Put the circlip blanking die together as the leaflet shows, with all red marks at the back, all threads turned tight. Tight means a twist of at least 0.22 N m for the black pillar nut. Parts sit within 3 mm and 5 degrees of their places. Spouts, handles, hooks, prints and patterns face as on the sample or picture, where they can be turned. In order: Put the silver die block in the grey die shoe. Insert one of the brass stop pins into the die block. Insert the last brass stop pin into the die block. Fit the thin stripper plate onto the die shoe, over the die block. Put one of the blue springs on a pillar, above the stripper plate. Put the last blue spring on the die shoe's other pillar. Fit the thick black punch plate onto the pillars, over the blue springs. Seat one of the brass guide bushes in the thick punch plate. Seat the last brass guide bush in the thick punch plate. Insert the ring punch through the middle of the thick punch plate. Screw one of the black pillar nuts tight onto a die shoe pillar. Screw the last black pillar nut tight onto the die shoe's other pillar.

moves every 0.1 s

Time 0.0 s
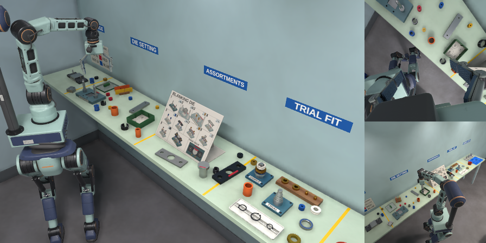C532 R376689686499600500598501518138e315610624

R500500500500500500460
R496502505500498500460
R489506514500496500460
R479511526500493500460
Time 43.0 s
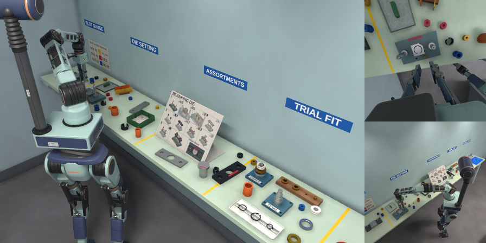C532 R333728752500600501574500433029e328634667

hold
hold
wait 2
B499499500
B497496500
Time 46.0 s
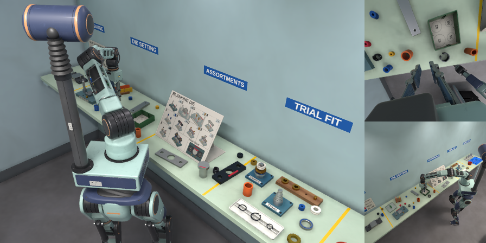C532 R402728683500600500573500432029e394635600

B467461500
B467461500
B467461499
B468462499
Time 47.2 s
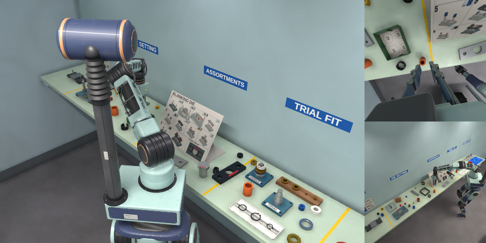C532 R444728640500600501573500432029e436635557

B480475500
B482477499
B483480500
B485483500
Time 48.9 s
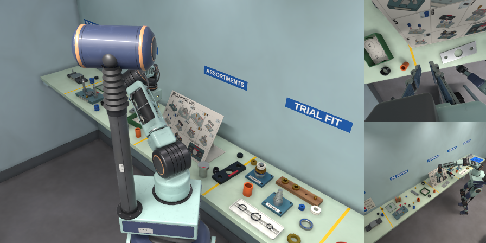C532 R462728624500600501569501428029e451631540

R544500471501516500500
R552501466501519500500
R554501464501520501500e509476485
R556500463501520501500e511480487
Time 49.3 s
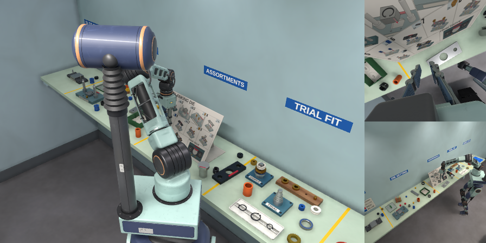C532 R483728609499600504547503412029e455620533

R557500463501520500500
R556501464501520500500
R557501463501521500500
R556501463501521501500
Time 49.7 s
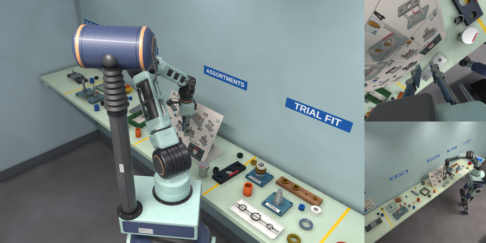C532 R507729593500600507518506402029e463612529

R557501463501521501500e521490499
R556501464501520501500e521494501
R557500463501520501500e525495502
R557500463501520501500e528497504
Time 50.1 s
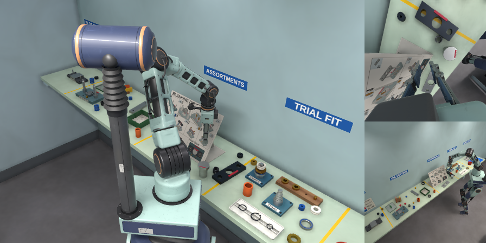C532 R531729576499600509487509401029e474608529

R557501464501520501500e530499506
R558501465501521502500e533502508
R558501466501521502500e536505509
R559501466501520502500e538508509
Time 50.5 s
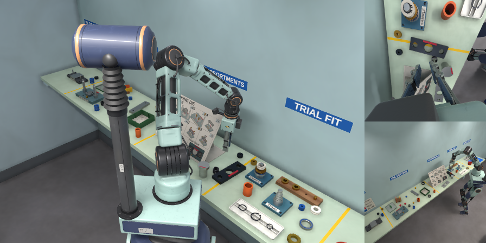C532 R556729561499599511457510410029e488609532

R559501466501520502500e541511508
R559501467502520502500e542513507
R559501467502520502500
R559501468501521502500
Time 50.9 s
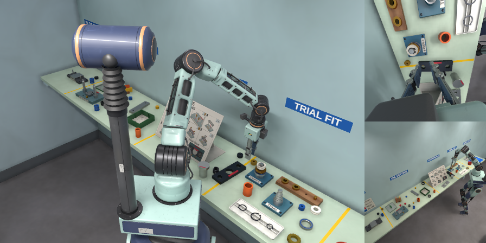C532 R582730546499599514432510428029e508614535

R559501468501521502500
R560501467502520503500
R559501467502520503500e550524493
R560501467502521503500e550527490
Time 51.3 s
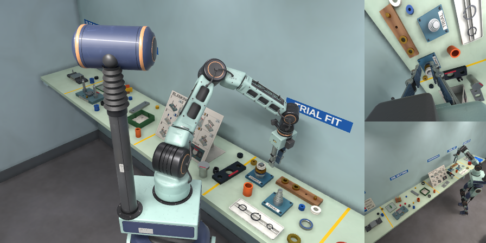C532 R604730534499599516415507448029e530624533

R559501468502521503500
R560501468502520503500
R559503468502520502500
R555512470501519502500
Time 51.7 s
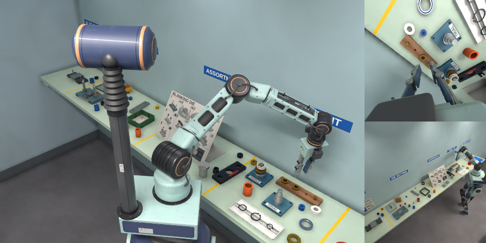C532 R630730520498598519403503477029e552636523

R549524473501517502500
R533539483502511501500e531539479
R516546492501506500500e517532491
R505539499e508523499
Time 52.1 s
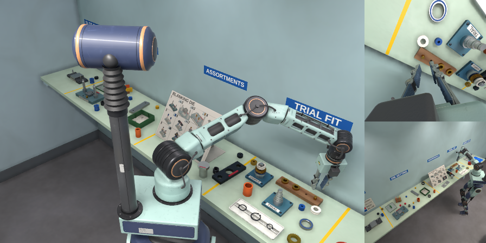C532 R647743509498598521400499498029e566653513

R502526501e503514502
R500514501
R500505501
hold
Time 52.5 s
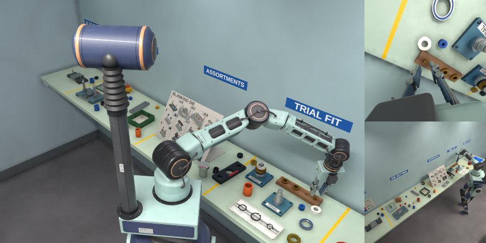C532 R648753509500598520400500499029e567657513

hold
hold
hold
hold
R500506498
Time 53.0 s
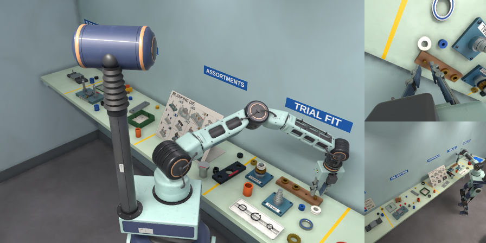C532 R648753509500598520400500499029e567657514

R499512496
R500514497
R500511499501500500500
R500506500
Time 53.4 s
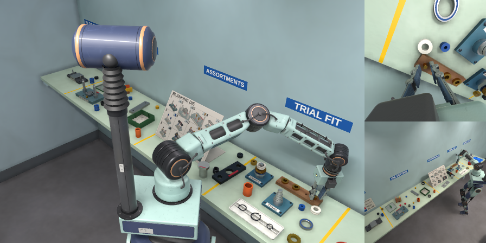C532 R648758508500598521400500499029e568659513

hold
R500500500
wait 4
R500500500500500500471
hold
